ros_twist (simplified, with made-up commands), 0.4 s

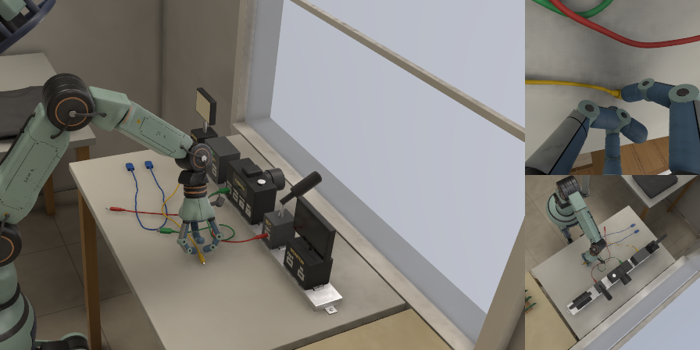R 460 -81 13, -1 -37 -93, -3 -93 37, 28, tips 0 28 102, 17 10 133, -16 9 133. Base. Camera 25 -1316 1071, 37 77 -53, 92 -38 10

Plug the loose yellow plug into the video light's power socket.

twist: {linear: {x: 0.000, y: -0.001, z: -0.022}, angular: {x: 0.00, y: 0.00, z: 0.00}}
gripper: {position: 0.027}
thumb: {thumb_x: 0.000, thumb_y: -0.003, thumb_z: -0.005}
index: {index_x: 0.000, index_y: 0.000, index_z: 0.000}
middle: {middle_x: 0.000, middle_y: 0.000, middle_z: 0.000}
cmd_vel: {linear: {x: 0.000, y: 0.000}, angular: {z: 0.000}}
